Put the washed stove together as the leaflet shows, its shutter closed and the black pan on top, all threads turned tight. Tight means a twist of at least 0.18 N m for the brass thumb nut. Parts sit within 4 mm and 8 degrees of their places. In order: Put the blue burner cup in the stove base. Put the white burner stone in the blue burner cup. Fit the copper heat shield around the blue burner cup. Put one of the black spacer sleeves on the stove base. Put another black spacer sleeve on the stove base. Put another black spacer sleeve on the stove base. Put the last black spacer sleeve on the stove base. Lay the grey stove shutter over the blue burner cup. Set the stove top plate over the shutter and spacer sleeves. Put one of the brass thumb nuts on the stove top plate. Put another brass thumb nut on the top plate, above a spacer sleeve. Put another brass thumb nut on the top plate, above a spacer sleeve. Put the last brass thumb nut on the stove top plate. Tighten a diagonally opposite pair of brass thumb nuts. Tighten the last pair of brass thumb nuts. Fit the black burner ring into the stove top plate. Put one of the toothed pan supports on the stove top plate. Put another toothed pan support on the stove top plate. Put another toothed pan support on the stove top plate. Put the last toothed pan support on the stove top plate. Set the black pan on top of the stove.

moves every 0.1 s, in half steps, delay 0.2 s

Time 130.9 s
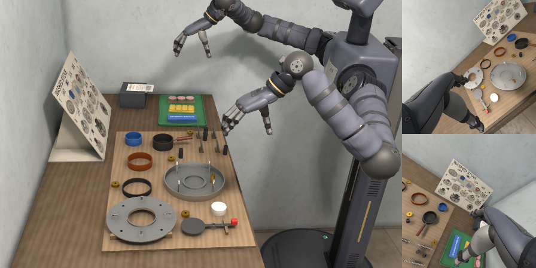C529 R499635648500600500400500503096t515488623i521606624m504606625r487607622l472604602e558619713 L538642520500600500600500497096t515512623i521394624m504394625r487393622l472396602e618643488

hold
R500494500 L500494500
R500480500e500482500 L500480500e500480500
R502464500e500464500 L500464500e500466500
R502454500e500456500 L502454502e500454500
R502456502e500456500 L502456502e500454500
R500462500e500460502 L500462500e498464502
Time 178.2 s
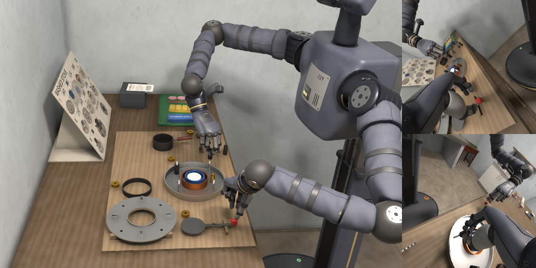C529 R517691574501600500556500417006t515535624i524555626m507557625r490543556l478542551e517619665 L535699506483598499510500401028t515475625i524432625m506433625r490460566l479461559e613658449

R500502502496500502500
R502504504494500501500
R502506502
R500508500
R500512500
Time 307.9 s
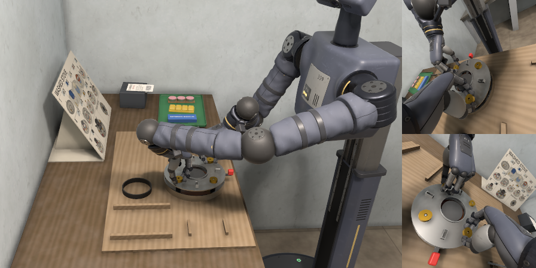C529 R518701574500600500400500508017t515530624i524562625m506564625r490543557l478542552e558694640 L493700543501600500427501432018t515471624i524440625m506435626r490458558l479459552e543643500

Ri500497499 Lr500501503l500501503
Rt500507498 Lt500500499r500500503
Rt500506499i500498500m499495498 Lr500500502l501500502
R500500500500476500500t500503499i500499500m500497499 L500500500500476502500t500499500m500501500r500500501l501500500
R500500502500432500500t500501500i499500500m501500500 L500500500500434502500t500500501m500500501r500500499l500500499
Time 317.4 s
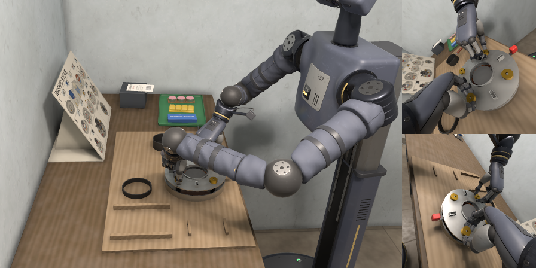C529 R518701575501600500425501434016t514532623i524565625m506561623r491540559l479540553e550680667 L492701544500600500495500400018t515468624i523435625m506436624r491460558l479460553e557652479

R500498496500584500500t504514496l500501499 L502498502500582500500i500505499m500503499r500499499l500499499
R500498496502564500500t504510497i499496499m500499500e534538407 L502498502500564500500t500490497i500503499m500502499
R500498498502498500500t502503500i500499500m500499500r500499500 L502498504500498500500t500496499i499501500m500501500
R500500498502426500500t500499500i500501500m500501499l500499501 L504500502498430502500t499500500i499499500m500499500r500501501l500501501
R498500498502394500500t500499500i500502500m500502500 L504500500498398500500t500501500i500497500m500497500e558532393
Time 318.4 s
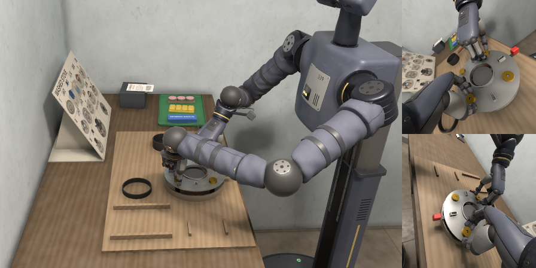C529 R518701574500600501441500419027t513526623i523569625m506566624r490540557l478540552e552682665 L492701544501600499517499401028t515475624i523431625m506432624r490460558l478460552e557651478

R498500500498404498500t501506501i500495500m501497501r499501506l500500505 L502500502502410500500t500494500i501505500m500504500r500500506l501501506e546574507
R498500502500400500500t501506501 L502500500500404502500t500494500e537578528
R498498500500394500500t500506500i500494500m500495500e449480452 L500500500498398500500t500495500i500506500m500505500l500500502
R500498498498392498500i500499500r500500501 L500500500500394500500t500496500i500505500m500499500
R500498500498418498500t500506498i500497499m500498499 L500500500500420502500t500501500i500501500m500501500
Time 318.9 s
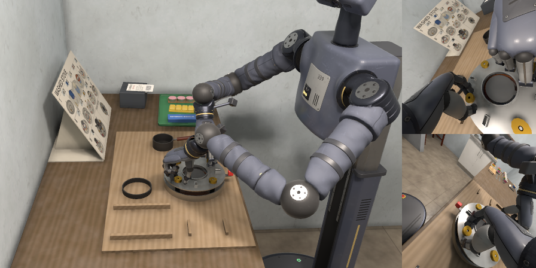C529 R517701575499600501529501404027t515526625i524568626m507568626r490540565l479539559e540671668 L493701545500600500587500451026t515474624i524433626m506432625r490460566l479461560e568664475

R498500502500502500500t501512497i499494498m500494498r500500497l501500498 L500500500498502500500t500496499i499502499m500503499r500500499l500500499
R500500502502576500500t502517495i499491498m500492497l501500497 L502500500498574500500t501491497i499505498m500506498r500500497l500500498
R502498502500600500500i499491498r500500497 L502498498500598500500t501485495i499507497m500508497l501500497
R502500500498602500500r500500497l501500497 L500498500500598500500i499507498r500500497
R500500500498600500500 L498498500500596500500t500489497i499508498m500507498r500500497l501499497
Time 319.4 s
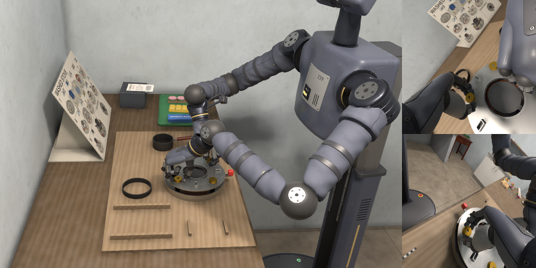C529 R517701574500600501536501407018t515532624i524566625m507565625r490540563l479539557e536670663 L493701545500600500591500457019t516469623i524436625m506434625r490460564l479461558e569668478

R502500500500598500500t502513496m499494498r500500497l500501498e546536507 L498498500502596500500r500500497
R500500498500598500500i499493498r500501497l500500498 L498498500502596500500t500488497r500500497l500500498
R500500498500602502500t502512496l500501498 L500498500502600500500t501486496r500500497l500500498
R498500498502606502500i499494498m500495498r500501498l500501498 L498498500502604500500
R498500498500610500500m500496499r500501498 L498498502500606500500m499507498r500499498l500499498
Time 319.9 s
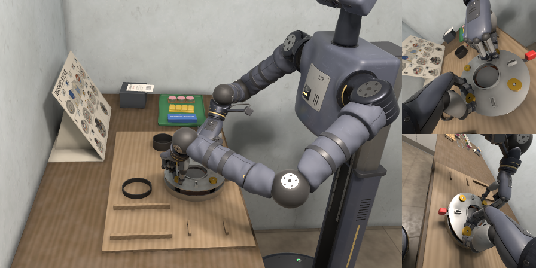C529 R518701574501600500445500416018t515531624i524565625m506564624r490540559l479539554e549678669 L493701544500600499521499402017t516469623i524438625m506436624r491460560l479461554e562659477

R498500498500610500500t502512497i499495499l500501498 L500498504500606500500e432450591
R500498498502610500500t503513496r500501499 L500498504500608500500
R500498498502582500500e527532398 L502498504500580500500t499487496i499505499m500504498r499499499l500499499
R500500498502536500500 L502498502500536500500t499488497
Rt503512497i499497499r499501499l500501500 Lt499488497i499504499m501503499r499499499l500499499
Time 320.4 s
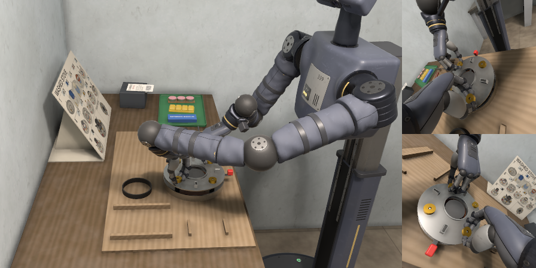C529 R518701574500600499400500502019t514530624i524564625m506564625r490542556l478541551e558693644 L492701544500600500430500428017t517470624i524438625m506437625r491459557l479460552e545647500

Rt503511497 Lt499489497r500498499
Rm500497499 L502498502t499491497i500502499m500502499
Lt499492498
Rt503510497 Lt499492498i500501500m500502499
Lt499490498
Lt500489497i500502499
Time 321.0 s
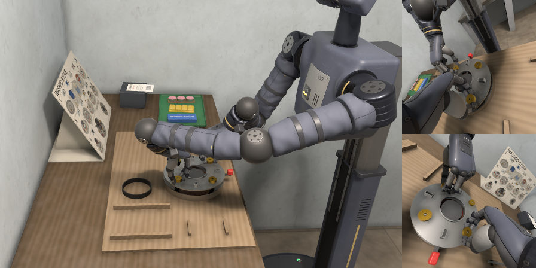C529 R518701574500600500401500511018t515531624i524564625m506565625r489543556l478542551e560695638 L492701544500600501424501435018t515471624i523438625m506436625r490457556l478458551e543645505

Rt502512497i499495499m500495498 Li500502499
Lt499492498
Rt502513497
Rt502512497 Lt500491498
R500500500500470500500t501506498i500498499m500498499 L502500500498472500500t500496499i500501500m500501500
R500500500500426500500t500499500i500501500m500501500 L502502500498428500500t500499500i500499500m500499500
R500500502500398500500t500499500i500502500m500502500 L502502500498402502500t500501500i500498500m500498500e555542397
R500500502500390500500t499498500i500503500m500503500 L502500498500394500500t501503500i500497500m500497500
R500500502500392500500t499497500i500504500m500504500 L502502498500394500500t501504500i500496500m500497500
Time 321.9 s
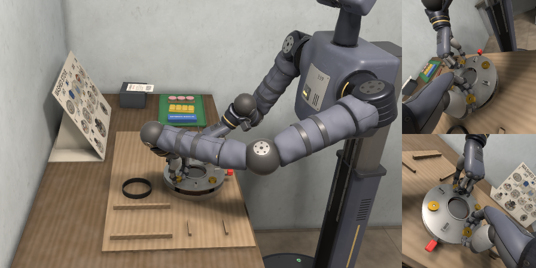C529 R518701574500600500403500475021t516529624i523564625m506565625r489543556l478542551e559693646 L492701545500600500451500413020t515472624i524438625m506435625r490457556l478458551e546649497

R500498502498394500500t500493500i500507500m500507500r500499502l501499502 L500502500500396500500t500507500i500492500m500493500r500502502l500501502
R498498502498394500500r500499504l500499503 L502500502502398502500i500492501r500501504l500501503e558536450
R498498502498394500500t500495500i500504500r501497505l501498505 L504500502502400502500m500497500r500503504l501503504e558564484
R498500502498394498500t500506500i500496500m500495500r500498508l501498507 L502500500500400500500t500493500i500504500m500504500r500502508l501502507e553576516
R498498502498396498500t500506500m500490500e450468475 L500500500500398500500t500493500m500510500
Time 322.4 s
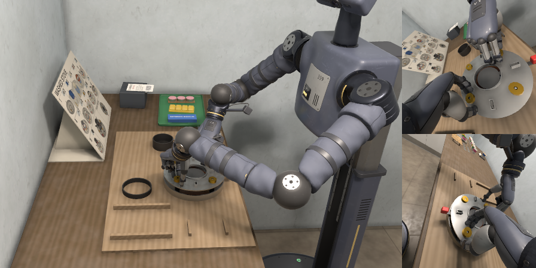C529 R517701575499600501471501404035t515522624i523572625m506573625r490542559l478541553e548677669 L493701545500600499546499411036t515479624i524428625m506427625r490458559l478459553e563659476

R498498500498396498500m500496500 L498500500500398500500t500494500i500505500m500504500
R500500498500392498500t500504500i500496500m500496500 L500502500498396500500t500496500i500504500m500499500
R498498498500426500500i500496500 L500502500498428500500t500498499i499500500m500501499
R500498500498510500500t500501500i500499500m500499500 L500500500498510502500t501492498i499503499m500506499r500499498l500499499
R502500502500580500500t500507498i500497499m500497499r500501499l500500499 L502500500498576500500t501486496i499506498m499509498r500500497l501500497
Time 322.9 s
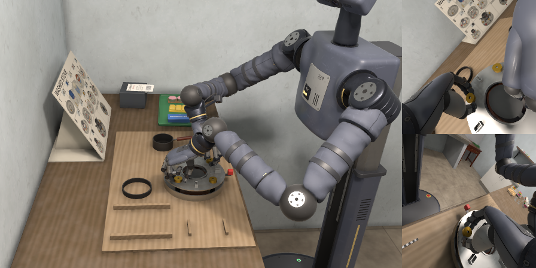C529 R517701574500600501563500422022t515529624i524566625m506565625r490540566l479539560e534669661 L493701545500600501599500485023t515471624i524435625m507431625r490460566l479461559e571674483

R502500502500602500500t501512496i499494498m500495498r500500497l501500497 L502498498500598500500t501485496m499508498r500500497l501500497
R502500500500604502500t502515495i499493498m500493497 L500500498500602500500t500485495i499507498r500500497l501500497
R502498498500604502500r500500497l501501497e550530525 L498500498500602500500m500508497r500500497e470466495
R502498498498604500500t503514496i499493498m500493498r500500497 L498498500502600500500r500500497l500500498
R500498498498606500500l500500498 L498498500502602500500r500500497l500500498
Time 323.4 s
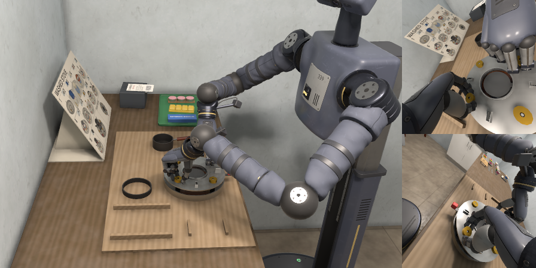C529 R517701575500600501493501400018t514532623i524565625m506564624r490540563l479539557e542671670 L493701544500600499565499424018t517468624i523436625m505435625r490460562l479461556e569667477

R500498498500608502500r500501497l500500498 L498498502502606500500
R500498498500608502500l500500498 L498498502500606500500t499486495r500499498l500499498
R500498498500608502500 L500498502500604500500
R500498498502610500500t503513497i499495499m499495498r500501498l500501498 L500498504500604498500
R500498498502590500500t502509498i499496499m500497499 L500498504500584498500t499489497i500504499m500505498
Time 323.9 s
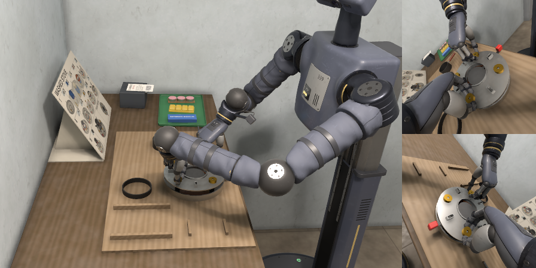C529 R518701575501600499412500453017t515531624i524564625m507563625r490541559l478540554e553685661 L492701544499600500473499404018t517469624i523436624m505435625r490460558l479460553e555658488

R498498498502508502500t501503500i500499500m500499500r500499500l501500500 L502498504500508500500t500496499i500501500m500501500
R498498500502430502500t500500499i500501500m500501500r500499501l500499501 L504498502498434500500t500501500i500498500m500499500
R500498500502398500500t500499499i500503500m500503500 L504498500498402498500t501501500i500497500m500497500e559548414
R500500500500390500500t499498499i500504500m500504500l500500501 L502500498500394500500t501503500i500495500m500496500
R500500502498390500500t499496500i500505500m501506500r500500501 L502500498500394500500t500505500i500495500m500495500r500500501l500500501
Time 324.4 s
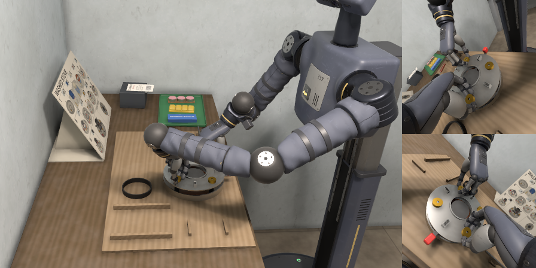C529 R518701574500600500407500463021t515529624i524565625m506563625r490540558l478540553e556690651 L492701545500600499463499407020t516471624i523436624m505435625r490459558l479460552e549654495

R498498502498392500500t499492500i500505500m500508500r500500502l500500503 L502500498500396500500t499507500i500494501m500494500r500500503l500500503
R498498502498392500500i500505500 L502500500502398500500m501495500r500501504l500501503
R498498502498394500500t500504501i500497501m500496501r500500507l501499505 L502500502502400500500t499496500i500502500m501504500r499500507l500501506e549548491
R498498500498394500500t501505501m500495501r500500506l501499504 L502500502500398500500t499495500i500504500m501507500
R498498500498392498500t501505500m500495500e448478456 L500502502500396500500i500504500m500505500
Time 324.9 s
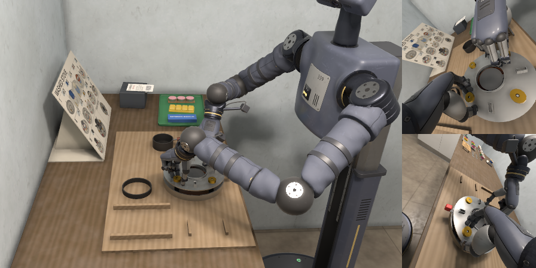C529 R518701575500600501483501401036t514521624i524572625m506573625r490540561l478540556e545674671 L493701544500600500557499418035t516478624i523429625m506426625r491460561l478460555e566664478

R498500500500392498500t500503500i500497500 L500502500500396500500t500497500i500499500m500499499r500500501e511544547
R498498498500406500500t500505499i500496499m500497499r500500499 L500500498500410500500l501500500
R500498498500482500500t501511497i500494498m500494498r500500497l500501498 L500500500498482500500t500500501i501500500m500501500
R500500500500566500500t501516495i499492497m499492497l501500497 L502502500498562500500t500498500i500503500m500504500
R502500502500602500500i499492498r500500497l501501497 L502500498498598500500t500492498i499506499m500507499r500500497l500500498
